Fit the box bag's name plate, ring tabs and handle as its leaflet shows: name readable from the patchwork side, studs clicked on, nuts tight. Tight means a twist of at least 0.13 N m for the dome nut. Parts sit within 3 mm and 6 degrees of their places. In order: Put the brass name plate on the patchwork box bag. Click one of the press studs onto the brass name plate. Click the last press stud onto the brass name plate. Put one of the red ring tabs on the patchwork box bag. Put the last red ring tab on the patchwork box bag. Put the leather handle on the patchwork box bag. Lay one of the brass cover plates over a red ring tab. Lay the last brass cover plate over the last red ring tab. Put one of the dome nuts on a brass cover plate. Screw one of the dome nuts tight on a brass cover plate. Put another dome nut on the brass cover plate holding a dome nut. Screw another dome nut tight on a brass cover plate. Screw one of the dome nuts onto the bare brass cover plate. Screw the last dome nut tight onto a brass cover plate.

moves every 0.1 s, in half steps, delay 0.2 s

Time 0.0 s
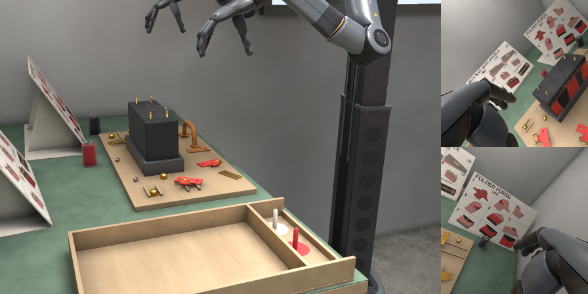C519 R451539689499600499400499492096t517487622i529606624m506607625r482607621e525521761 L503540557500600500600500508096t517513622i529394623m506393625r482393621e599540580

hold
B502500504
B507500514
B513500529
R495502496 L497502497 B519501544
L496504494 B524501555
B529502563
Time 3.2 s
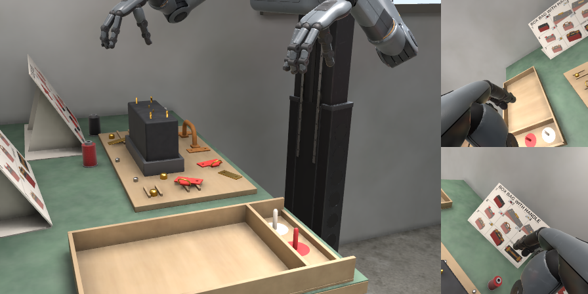C519 R436539593504600494420500440096t517487622i529606623m506607625r482607621e459521696 L548540510500600500581500559096t517513622i529394623m506393625r482393621e617540580

R543496493479496478500e499498526
R549494494477496472500e501498531
R553488495475498467500e502496534
R558482498473500462500e501494538
R562476499472502455500e502496540
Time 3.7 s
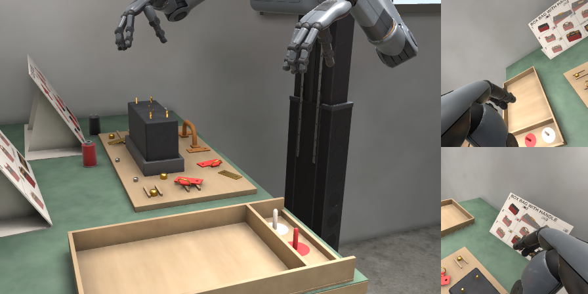C519 R449538591526594477423505436096t517487622i529606623m506607625r482607621e458521703 L548540510500600500581500559096t517513622i529394623m506393625r482393621e617540580

R563466502470504449500e504494544
R561456506471508443500e505490546
R557446510472510437500e506488549
R549438513472514430500e508486550
R537432515475518425500e508484550
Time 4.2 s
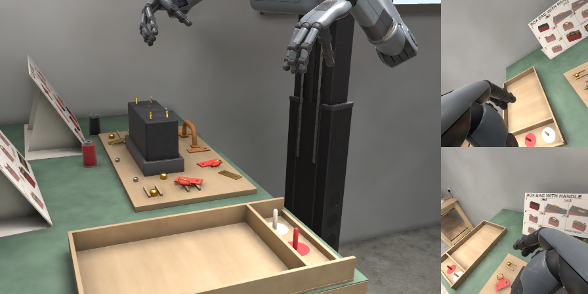C519 R467528591562563453427523436096t517487622i529606623m506607625r482607621e459519714 L548540510500600500581500559096t517513622i529394623m506393625r482393621e617540580

R521426516477522419500e510482551
R502422516477526415500e511482549
R482420516480530409500e512480547
R462422516483532407500e512480541
R441426515485536403500e512482536
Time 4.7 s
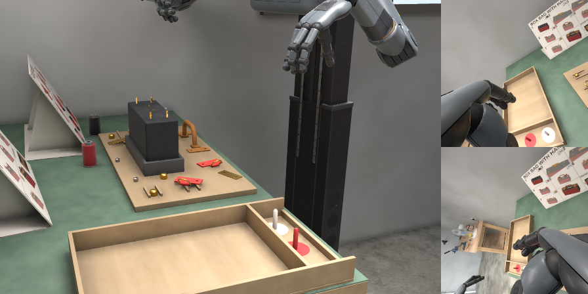C519 R473505594572496431445558440096t517487622i529606623m506607625r482607621e461513728 L548541510500600500581500559096t517513622i529394623m506393625r482393621e617540580

R425432514485536399500e510486526
R414440516485536397500e508490521
R405448516484536394500e507494514
R403460515483534393500
R403474515484532394500
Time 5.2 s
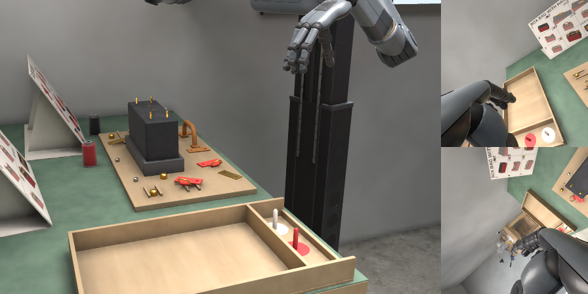C519 R452485598513441420495580440096t517487622i529606623m506607625r482607621e463508737 L548540510500600500581500559096t517513622i529394623m506393625r482393621e617540580

R407486517483530391500
R414500520483530391500e499508493
R424516523485528392500e501514492
R435532523489528394500e500512491
R448544527491530395500
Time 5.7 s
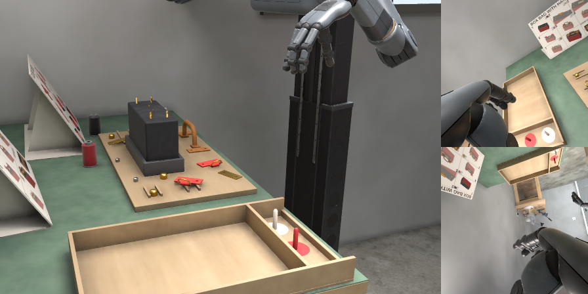C519 R423482604434460436546546424096t517487622i529606623m506607625r482607621e463507737 L548540510500600500581500559096t517513622i529394623m506393625r482393621e617540580

R464552530494532396500
R481558533497532400500e500510491
R495558535501530406500e500514489
R512558536505528412500e500510491
R527550537509526418500e499506493
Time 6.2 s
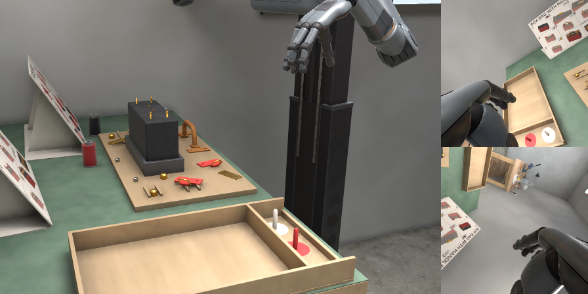C519 R412500614418544463537490408096t517487622i529606623m506607625r482607621e463510735 L548540510500600500581500559096t517513622i529394623m506393625r482393621e617540580

R539544535511524424500e499504493
R543536535511522432500e500504496
R546530534514518440500e498504495
R547522532515516448500e498502495
R544514529514512454500e498500495
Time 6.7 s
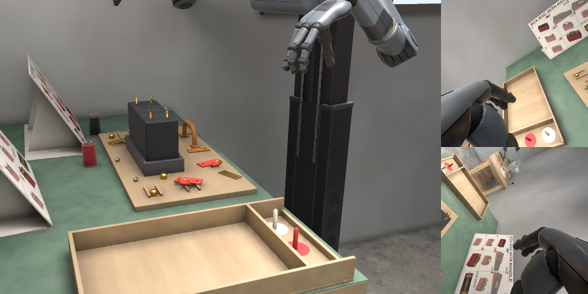C519 R423513624456588481508483402096t517487622i529606623m506607625r482607621e464512734 L548540510500600500581500559096t517513622i529394623m506393625r482393621e617540580

R541510525513510462500e498502495
R536508523512508468500e498502495
R530504520512506474500e497500497
R523502517509504480500e499500497
R517502512507502485500e499500497
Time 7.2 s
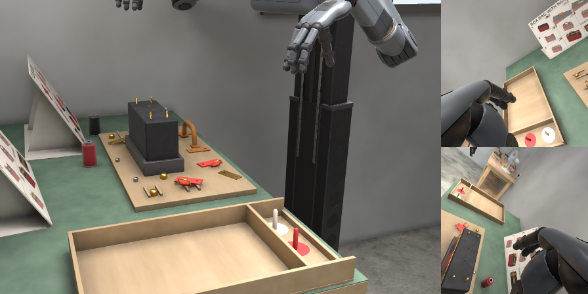C519 R435517632491600496493495400096t517487622i529606623m506607625r482607621e464513733 L548540510500600500581500559096t517513622i529394623m506393625r482393621e617540580

R508500506503502493500e499500497
R504498502
hold
hold
hold
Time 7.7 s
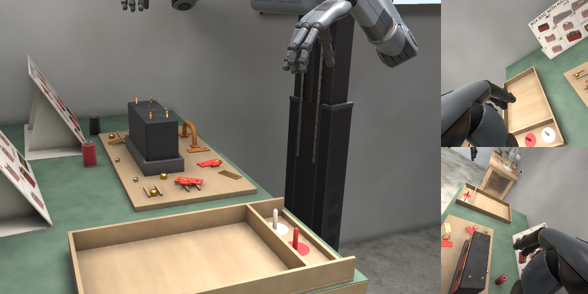C519 R439517634500600500491499400096t517487622i529606623m506607625r482607621e464513733 L548540510500600500581500559096t517513622i529394623m506393625r482393621e617540580

R500506500 L500504500
R500514500e498512499 L500514500e500512500
R500524500e498524499 L500524500e500526500
R499534502e498534499 L500534500e498536499
R500542500e500540500 L500542500e499540502
R500550500e502544501 L500550500e502542505
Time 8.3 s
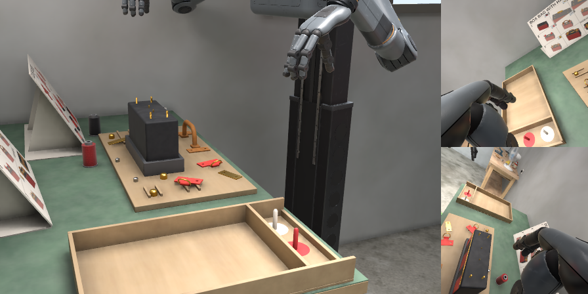C519 R439521634500600500491500400096t517487622i529606623m506607625r482607621e464516733 L548544510500600500581500559096t517513622i529394623m506393625r482393621e617543580

R500548500e502544501 L500548500e502542505
R500542500e500542500 L500542500e499540502
R500540500e498540499 L499540502e500540500
R500542500e498540499 L499542502e500542500
R500542500e498542499 L500542500e500542500
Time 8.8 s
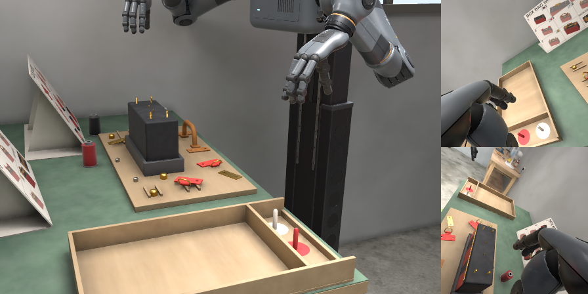C519 R439534634500600500491499400096t517487622i529606623m506607625r482607621e464527733 L548557510500600500581500559096t517513622i529394623m506393625r482393621e618554581

R500542500e498542499 L500542500e500542500
R500542500e498542499 L500542500e500542500
R500542500e498542499 L502542501e500542500
R500540500e499542497 L502540501e500542500
R502540501e498540499 L500540500e500540500
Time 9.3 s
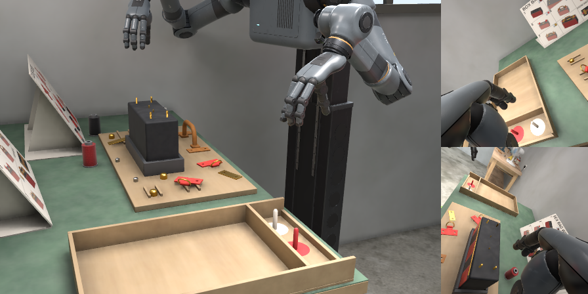C519 R439546634500600500491500400096t517487622i529606623m506607625r482607621e464539733 L548569510500600500581500559096t517513622i529394623m506393625r482393621e618566581

R501538503e498540499 L500538500e499540497
R499542502e500542500 L500542500e500542500
R500542500e499542497 L500542500e500542500
R500540500e499540497 L500542500e500542500
R500540500e498540499 L500540500e500542500
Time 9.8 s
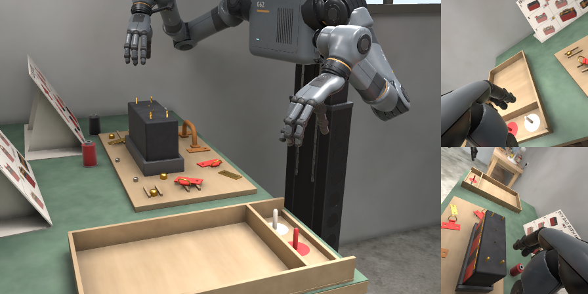C519 R439557634500600500491500400096t517487622i529606623m506607625r482607621e464551733 L548581510500600500581500559096t517513622i529394623m506393625r482393621e618578581

R500536500e497540497 L500536500e499540497
R500528500e494536495 L500526500e499538493
R500518500e495522496 L500516500e498524495
hold
hold
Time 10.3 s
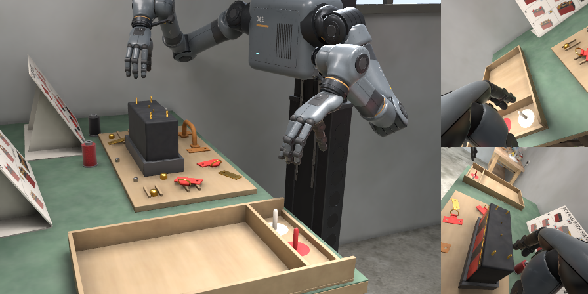C519 R439567634500600500491500400096t517487622i529606623m506607625r482607621e464562733 L548590510500600500581500559096t517513622i529394623m506393625r482393621e617589580

hold
hold
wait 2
Rm500492500r500498500
Rm500470495r502475501
Ri500499500m500447475r505445485
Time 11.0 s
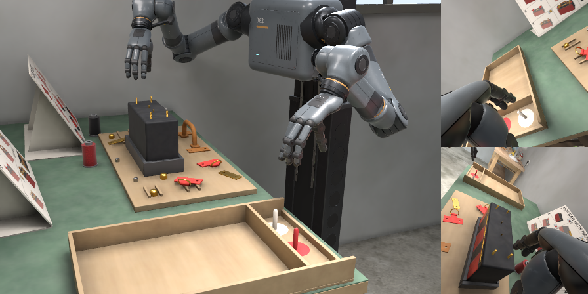C519 R439567634500600500491500400096t517487622i529606623m506607625r482607621e464563733 L548590510500600500581500559096t517513622i529394623m506393625r482393621e617590580

Rm500447454r505440460
Rm500467457r503459446
Rm500489474r501485463
Rm500498491
Rr500500495
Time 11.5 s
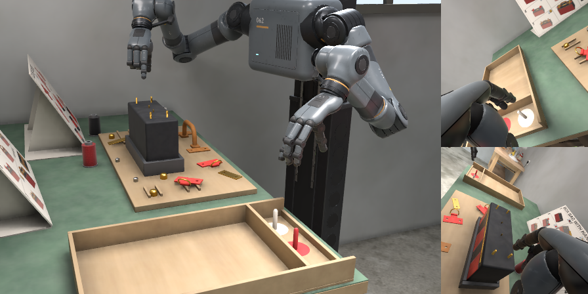C519 R439567634500600500491500400072t517487622i529605624m506546584r487542585e464563733 L548590510500600500581500559096t517513622i529394623m506393625r482393621e617590580

R496494498t500503501i499492502 L497494501
R482476496501498498500t500508502i499486502 L487470501
R464464492501496498500t500511502i499484499 L470446498500502500500
R435486484502492496500t500510501i499489495r500500499 L444436497500506500500
R417522480502486495500t500510498i500490489 L424432498500508500500
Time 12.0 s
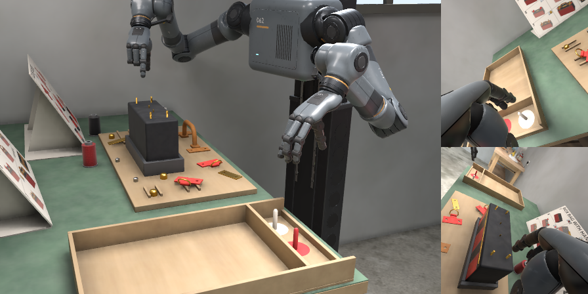C519 R437565634500600500492500400065t517490623i528598625m506544575r487540568e462562731 L547587510500600500581500559096t517513622i529394623m506393625r482393621e616589578

R427562482502484495500t500510493i499489486 L413432498500510500500
R448590489501482494500t500511488i499489489 L409436498500510500500
R468604494501482494500t500512486i500495494 L409438498500510500500
R479606497502482495500t500511489i500498498 L409440498499510502500
R482608496504482495500t500501500i500498499 L404448498501510503500
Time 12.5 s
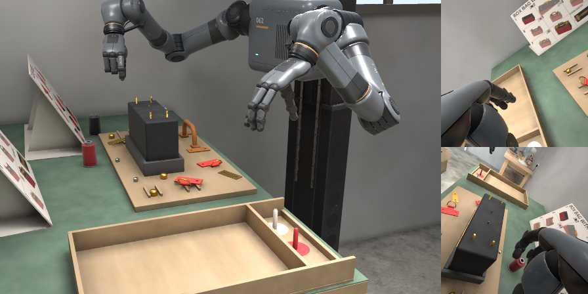C519 R420574629506600502505502400036t517508618i527577611m506544575r487540567e457561722 L526570509501600500585499553096t517513622i529394623m506393625r482393621e602580559

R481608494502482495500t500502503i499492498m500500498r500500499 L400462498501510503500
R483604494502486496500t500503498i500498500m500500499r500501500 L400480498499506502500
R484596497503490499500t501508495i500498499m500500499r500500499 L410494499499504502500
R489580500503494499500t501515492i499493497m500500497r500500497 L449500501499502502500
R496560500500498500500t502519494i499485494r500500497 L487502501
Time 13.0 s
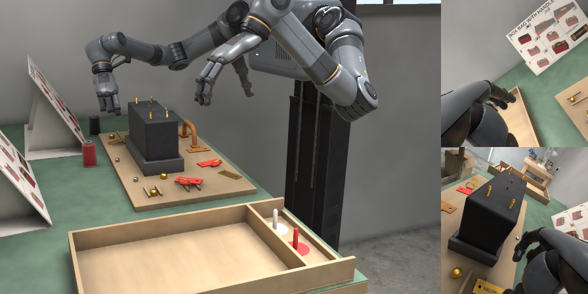C519 R415604628511599506522504402024t517517611i526570608m506544574r487540566e459568715 L500558509501600500589499546096t517513622i529394623m506393625r482393621e582568547

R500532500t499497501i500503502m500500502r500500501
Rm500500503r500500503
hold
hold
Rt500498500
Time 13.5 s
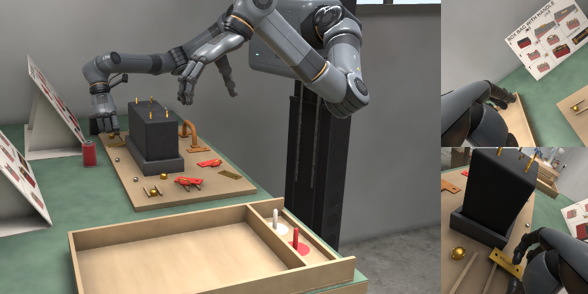C519 R413618628511599507524504403017t517523607i526570609m506544574r487540566e460571711 L494558509500600500589500545096t517513622i529394623m506393625r482393621e578566547

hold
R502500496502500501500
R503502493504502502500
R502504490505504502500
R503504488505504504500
